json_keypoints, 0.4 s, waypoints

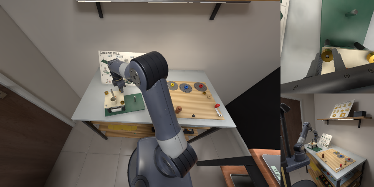R 487 320 122, 0 0 -100, -82 -57 0, 27. Base. Camera 17 157 679, 62 2 -79, 3 -100 0
{"arm": {"points": [486.5, 320.4, 242.4, 505.9, 333.5, 122.3, 467.4, 306.7, 122.4]}, "base": [0.0, 0.0, 0.000]}

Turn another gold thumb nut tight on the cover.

{"arm": {"points": [487.1, 320.2, 242.8, 505.0, 315.0, 122.9, 469.4, 325.2, 122.8]}, "base": [0.5, -0.5, 0.001]}
